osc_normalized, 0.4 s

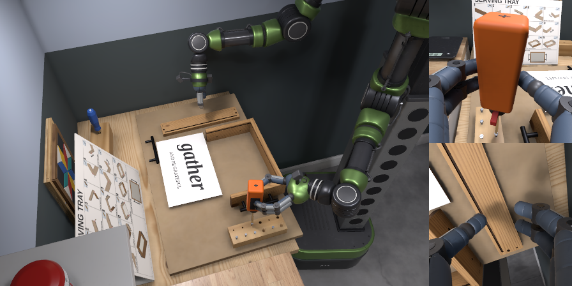R 601 -93 974, 0 -9 -100, 0 -100 9, 32, tips 0 -25 145, 12 24 147, -12 24 146. L 430 408 1070, 98 12 -17, 12 -99 -4, 36, tips 0 26 144, 12 -27 146, -12 -27 146. Base. Camera 538 940 1951, 1 -64 -77, -100 1 -3

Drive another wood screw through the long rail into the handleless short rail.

[0.001, 0.002, 0.000, 0.000, 0.000, 0.000, 0.49, 0.000, 0.000, 0.000, 0.000, 0.000, 0.000, 0.000, 0.000, 0.000, 0.000, -0.002, 0.206, 0.000, 0.000, 0.000, 0.67, 0.000, 0.000, 0.000, 0.000, 0.000, 0.000, 0.000, 0.000, 0.000, 0.000, 0.000, 0.000]
